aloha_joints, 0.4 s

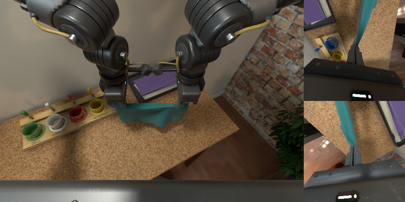R joints 113 14 -103 128 -71 14 113, 390 -97 1032, 0 0 -100, 100 1 0, 2. L joints 118 13 -110 128 -62 13 114, 390 96 1029, 0 -1 -100, -100 0 0, 2. Torso joints 757. Base. Head 0 56. Camera 121 0 1440, 56 0 -83, 0 -100 0
[2.063, 0.226, -1.926, 2.238, -1.084, 0.233, 1.984, 0.02, 1.972, 0.251, -1.790, 2.233, -1.237, 0.239, 1.967, 0.02, 0.757, 0.000, 0.000, 0.000, 0.001, 0.978]

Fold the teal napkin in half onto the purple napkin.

[2.064, 0.225, -1.926, 2.238, -1.086, 0.235, 1.984, 0.01, 1.972, 0.250, -1.790, 2.233, -1.239, 0.239, 1.971, 0.00, 0.757, 0.000, 0.000, 0.000, 0.002, 0.978]
